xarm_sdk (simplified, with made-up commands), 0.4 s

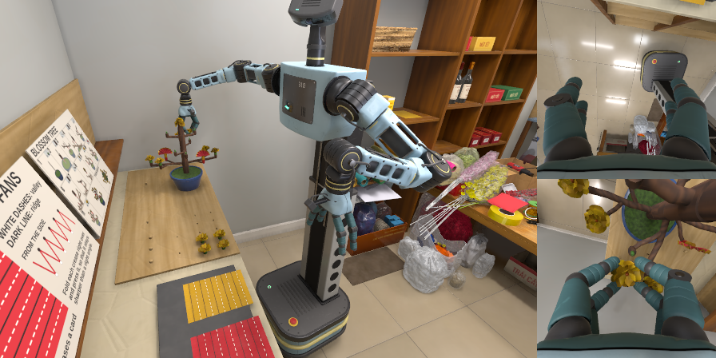R 365 -612 286, 0 0 -100, 99 12 0, 17, tips 19 -16 130, 19 18 130, -19 17 130, -19 -15 130. L 260 396 286, 0 0 -100, 0 -100 0, 112, tips 19 66 131, 19 -66 131, -19 -66 131, -19 66 131. Base. Camera 692 820 751, -44 -77 -47, -87 49 2
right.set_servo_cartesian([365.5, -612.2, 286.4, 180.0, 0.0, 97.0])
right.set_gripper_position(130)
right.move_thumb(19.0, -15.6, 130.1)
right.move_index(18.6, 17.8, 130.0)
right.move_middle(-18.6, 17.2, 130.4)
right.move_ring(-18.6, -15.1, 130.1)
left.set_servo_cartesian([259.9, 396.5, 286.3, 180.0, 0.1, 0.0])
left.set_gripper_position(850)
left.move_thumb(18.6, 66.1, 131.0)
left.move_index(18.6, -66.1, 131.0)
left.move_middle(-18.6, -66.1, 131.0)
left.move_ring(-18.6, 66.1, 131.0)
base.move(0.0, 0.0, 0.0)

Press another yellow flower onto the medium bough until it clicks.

right.set_servo_cartesian([368.4, -603.3, 285.5, 179.9, 0.0, 96.9])
right.set_gripper_position(16)
right.move_thumb(18.1, -5.9, 126.4)
right.move_index(20.6, 2.8, 124.0)
right.move_middle(-16.6, 0.2, 123.4)
right.move_ring(-16.6, -1.1, 124.1)
left.set_servo_cartesian([259.9, 396.5, 286.3, 179.9, 0.1, 0.0])
base.move(0.1, 0.1, 0.0)
